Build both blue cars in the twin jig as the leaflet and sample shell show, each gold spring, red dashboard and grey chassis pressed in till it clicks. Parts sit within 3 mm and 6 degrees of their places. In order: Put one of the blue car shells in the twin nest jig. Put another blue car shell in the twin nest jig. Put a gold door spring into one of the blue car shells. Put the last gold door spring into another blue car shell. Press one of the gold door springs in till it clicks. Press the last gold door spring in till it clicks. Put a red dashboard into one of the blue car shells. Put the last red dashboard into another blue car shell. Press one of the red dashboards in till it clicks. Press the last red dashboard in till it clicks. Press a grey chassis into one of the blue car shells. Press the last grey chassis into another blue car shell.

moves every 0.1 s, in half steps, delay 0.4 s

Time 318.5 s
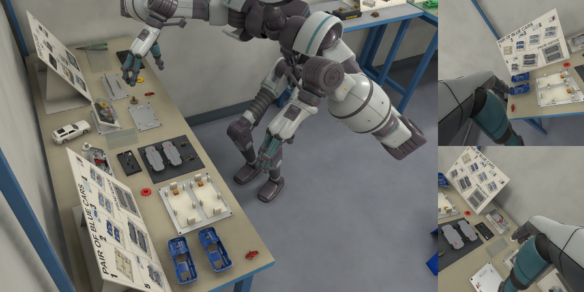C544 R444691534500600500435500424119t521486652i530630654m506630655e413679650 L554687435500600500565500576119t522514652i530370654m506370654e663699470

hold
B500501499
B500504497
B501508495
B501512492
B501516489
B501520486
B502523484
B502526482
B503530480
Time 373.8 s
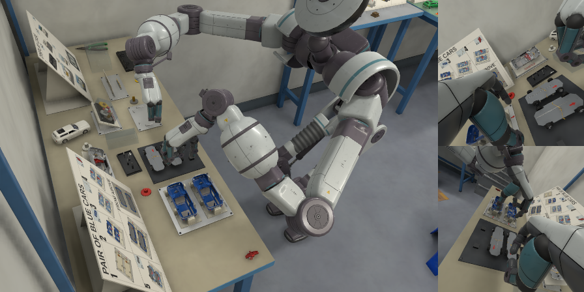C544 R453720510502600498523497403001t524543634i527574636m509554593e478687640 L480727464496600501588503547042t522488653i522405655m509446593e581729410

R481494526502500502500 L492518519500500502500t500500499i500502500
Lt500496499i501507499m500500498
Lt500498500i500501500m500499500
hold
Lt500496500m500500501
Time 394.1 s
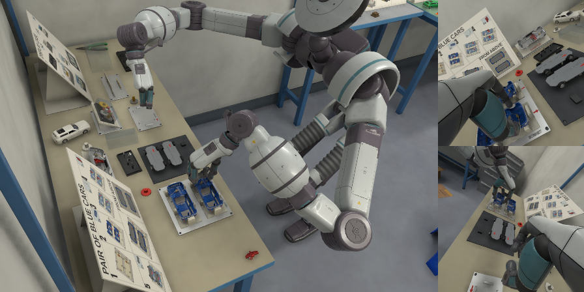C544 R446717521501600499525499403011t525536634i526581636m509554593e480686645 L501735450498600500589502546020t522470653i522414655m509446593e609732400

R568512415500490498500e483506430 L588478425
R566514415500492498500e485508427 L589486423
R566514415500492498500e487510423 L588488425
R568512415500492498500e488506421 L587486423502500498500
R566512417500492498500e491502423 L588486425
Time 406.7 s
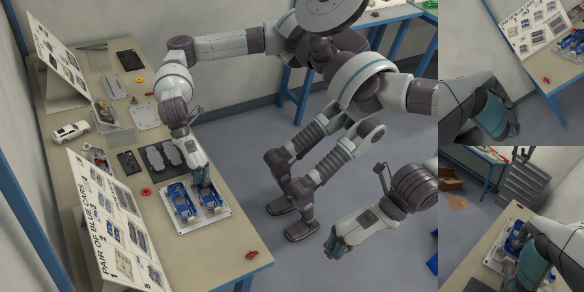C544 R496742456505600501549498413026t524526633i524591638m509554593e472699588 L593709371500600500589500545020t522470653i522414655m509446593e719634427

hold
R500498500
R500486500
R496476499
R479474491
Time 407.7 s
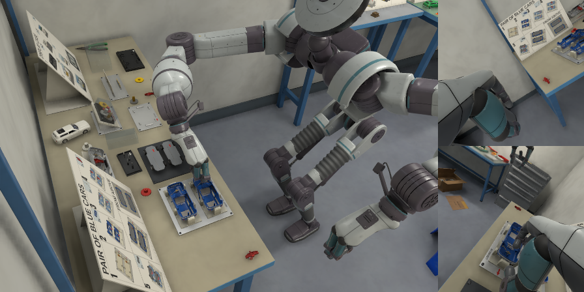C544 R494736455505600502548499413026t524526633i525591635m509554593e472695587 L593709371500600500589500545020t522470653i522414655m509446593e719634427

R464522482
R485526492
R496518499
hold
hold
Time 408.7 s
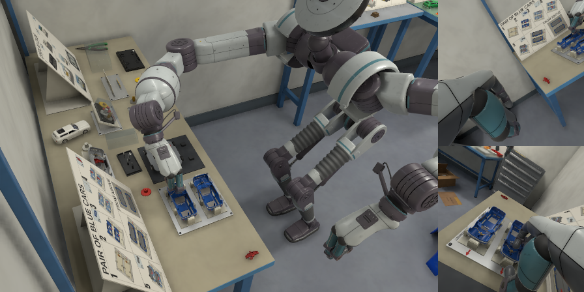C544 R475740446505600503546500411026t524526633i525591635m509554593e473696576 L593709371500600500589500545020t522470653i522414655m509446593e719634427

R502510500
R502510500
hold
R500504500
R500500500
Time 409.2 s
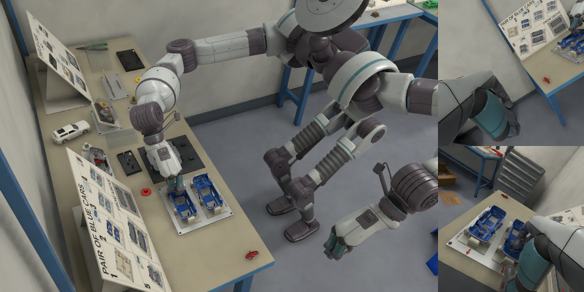C544 R475741446505600503546500411026t524526633i525591635m509554593e473697576 L593709371500600500589500545020t522470653i522414655m509446593e719634427

hold
hold
hold
hold
hold
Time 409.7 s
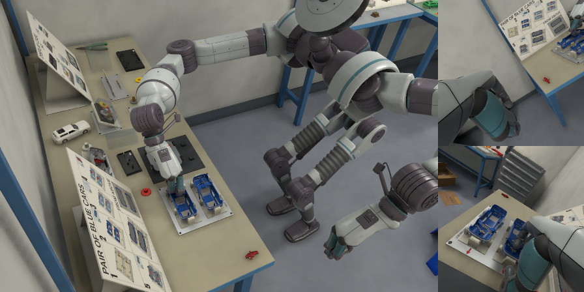C544 R476742446505600502546500411026t524526633i525591635m509554593e474698576 L593709371500600500589500545020t522470653i522414655m509446593e719634427

R500502500
R500504500
hold
hold
R500502502500504500500
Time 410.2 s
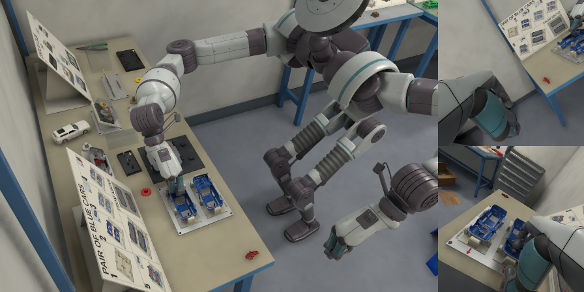C544 R476742446505600502546500411026t524526633i525591635m509554593e474698576 L593709371500600500589500545020t522470653i522414655m509446593e719634427

R500502502500506500500
R500502502500508500500
R500502502500508500500
R500502502500508500500
R500502500500508500500
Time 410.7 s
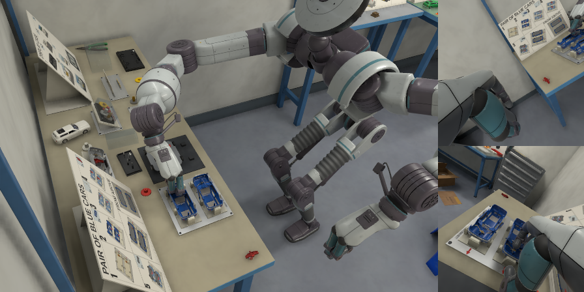C544 R476742446505600502545500411026t524526633i525590635m509554593e474698577 L593709371500600500589500545020t522470653i522414655m509446593e719634427

R500502500
hold
hold
hold
hold
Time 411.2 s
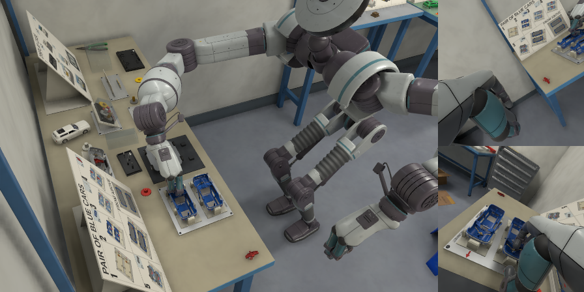C544 R476742446505600502538500408026t524526633i525591635m509554593e473698579 L593709371500600500589500545020t522470653i522414655m509446593e719634427

R500502500500502500500
R502502500500506500500
R502502502500508500500
R502502502500508500500
R500502500502508500500
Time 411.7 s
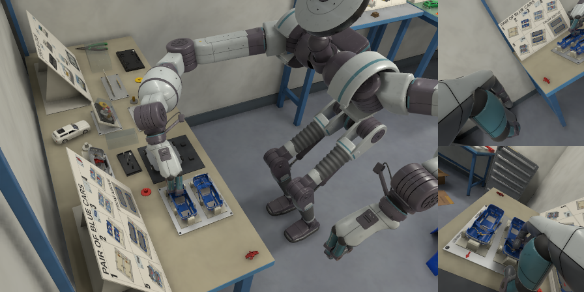C544 R476742446505600502538499407026t524526633i525591635m509554593e473698579 L593709371500600500589500545020t522470653i522414655m509446593e719634427

R500502500502508500500
hold
hold
hold
R500508500
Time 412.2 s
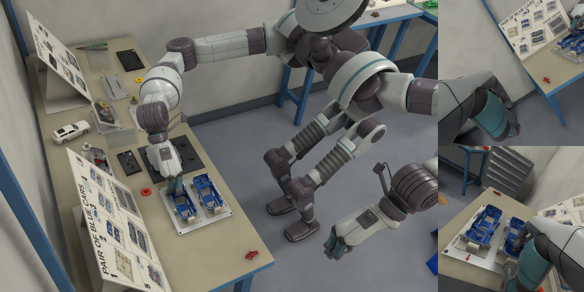C544 R476742446506600501532500405026t524526633i525591635m509554593e473697580 L593709371500600500589500545020t522470653i522414655m509446593e719634427

R500512500
R500514502
R500518502
R498520502
R498522502i499501502
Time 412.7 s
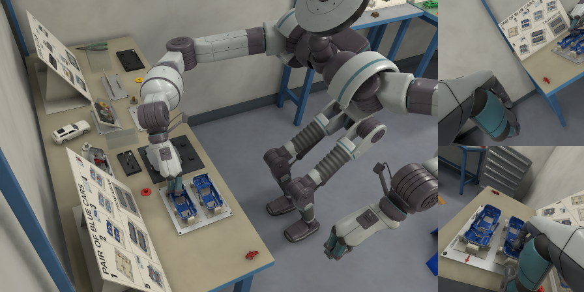C544 R477743446506600501530500405026t524526633i525590635m509554593e473697581 L593709371500600500589500545020t522470653i522414655m509446593e719634427

Ri499501503
R498520502i499502504
hold
Ri499502505
hold
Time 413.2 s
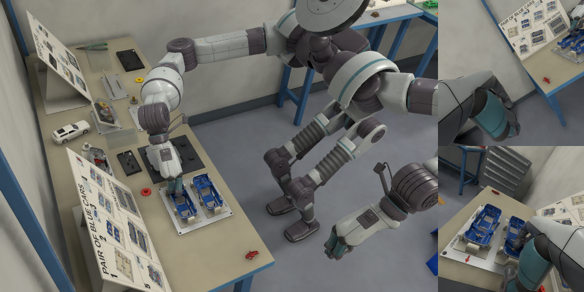C544 R477744446506600500530499405026t524526633i525590633m509554593e473699581 L593709371500600500589500545020t522470653i522414655m509446593e719634427

Ri499503505
hold
R498514502
R498508502504500501500i499504505
R498502502e498486498
R498496502i499504504
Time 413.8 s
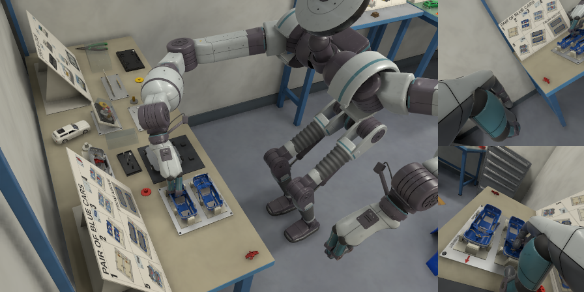C544 R477743446506600500530498405026t524526633i525589634m509554593e473699581 L593709371500600500589500545020t522470653i522414655m509446593e719634427

R498488500
R500484498i499503501
R500486498i500500498
Ri501497497
Ri501497497
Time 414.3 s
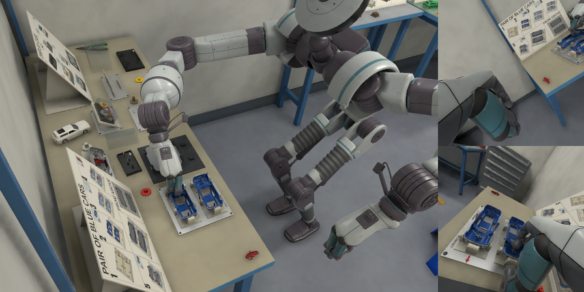C544 R477742447505600501530499405027t524526633i524591638m509554593e473697581 L593709371500600500589500545020t522470653i522414655m509446593e719634427

hold
R500498500t500502500i500500499 L496500502t500502500i500498500
R500484500t499505500i500498499 L485502512t500505500i500495500
R498464502t500509500i501494500 L469506526t500508500i499492500
R494442515t500511500i501491500 L447510545t500510500i499490500
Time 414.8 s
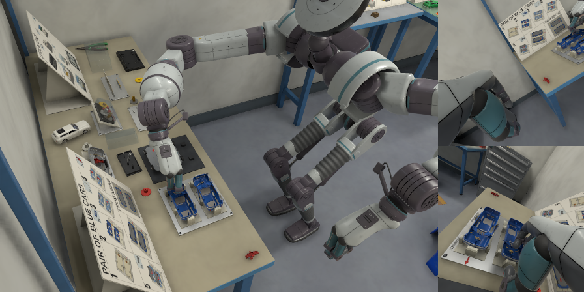C544 R477740447505600502530500405027t524526633i525591636m509554593e472695581 L593709371500600500589500545020t522470653i522414655m509446593e719634427

R488434532t500509500i501489500e491462529 L431512561t500511500i499490500
R478452563i501495500 L418514570
R469478592i501495500 L412514573
R461498608502502500500t500494499i500498499e496502601 L411516575e444542434
R461500610502502502500t500494500i500499500e500500601 L412514573
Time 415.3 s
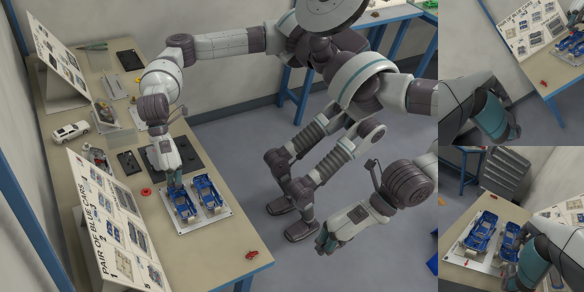C544 R476733447505600502530500405016t524533633i525586635m509554593e472693581 L587710376500600500589500545031t521478653i522406655m509446593e716633425

R464500601t500498500i500499500e503500594 L418514569
R469502594t500503500e506502586 L425514564
R473502578t500504500 L438512554502502500500
R481500555502500500500t500501499i500498499 L454508538
R487500538t501504498i501495498m500500497 L467506526e453596463
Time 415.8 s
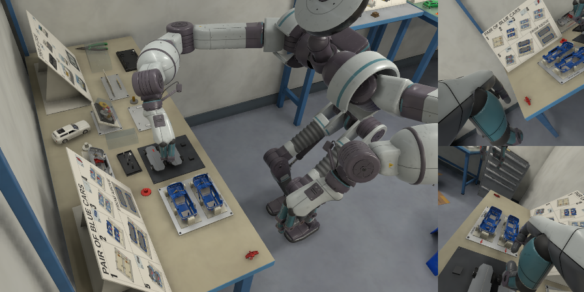C544 R468727470504600502529500404011t524535633i526578635m509554593e471689602 L565713395500600500589500545042t522485653i521400655m509446593e702640410

R490500533t500502500i500500501m499500500 L474506521
R488500534t500502500i500499500m500500499 L474506521
R488502534t500500501i500503501m500500502 L473506523
R485500540i500502500 L467508528500500498500
R480500553e510494545 L456508538
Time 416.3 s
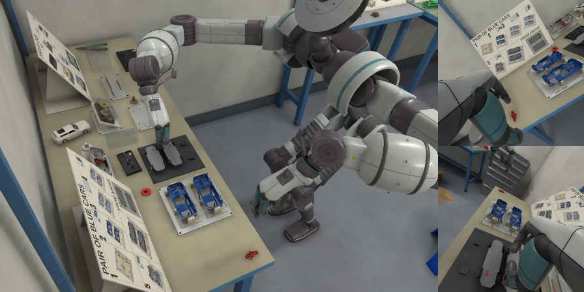C544 R463727488503600502529501404007t524538632i527576634m509554592e472690619 L550716407500600501590500544042t522485653i521399655m509446593e688666395

R478500565502500502500 L447510547
R473500576 L438510554
R469500590 L427512563
R464500603500502500500e528496581 L416514573e355560504
R461502610e532492583 L411514577e354546510
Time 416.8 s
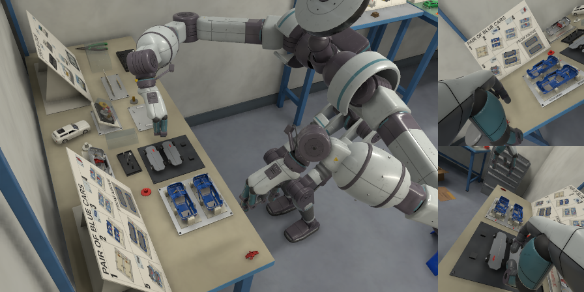C544 R459727498503600502529501404006t524539633i527577635m509554593e474690627 L543717413500600501589500545042t522485653i521399655m509446593e671699390

R461500610502502502500e534492578 L411512577498500498500e357540518
R463500609e535494572 L411514575e360540527
R463500607e537494568 L414520571e377534531
R463502609e536496564 L427532563
R463500609502500502500e538490564 L446542549
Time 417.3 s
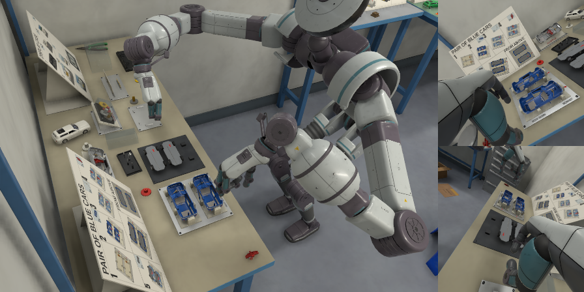C544 R451727522502600503528502404006t524539633i527578635m509554593e481689646 L524720430500600501589499545042t522485653i521399655m509446593e637718390

R463498609 L471544526
R463498607502502502500 L489536509
R463500607 L498520500
R464508603 L500508500
R469522590502500502500e528494535
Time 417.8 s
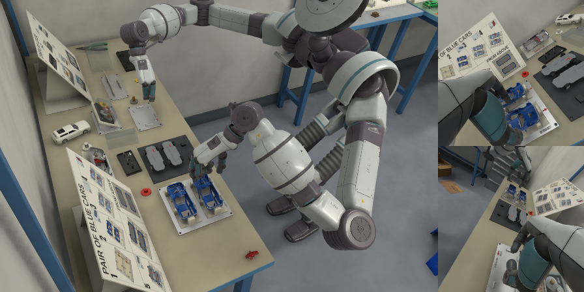C544 R441727550500600503527503404006t524539633i527578635m509554593e490687664 L504727447501600501589498545042t522485653i521399655m509446593e608727398

R476538569e521496526
R487542538
R496536513
R498520500
R500506500
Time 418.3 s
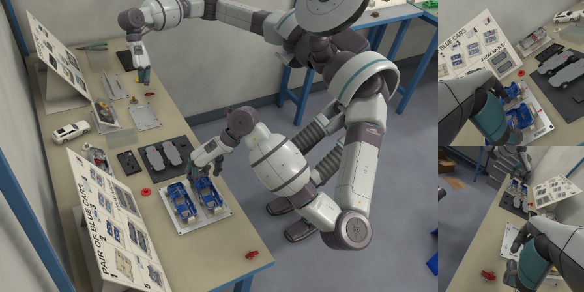C544 R433728577499600504527504404006t524539633i527578635m509554593e499686676 L503732448501600501589499545042t522485653i521399655m509446593e609730399

hold
hold
L500514498
L500526496
L501534494
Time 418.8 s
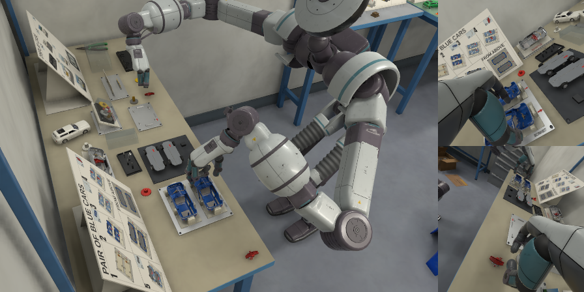C544 R431736582499600505527505404006t524539633i527578635m509554593e501687678 L503732448501600501589499545042t522485653i521399655m509446593e609730399

L501532494
L505522489
L506508485
L508502481
L510500481
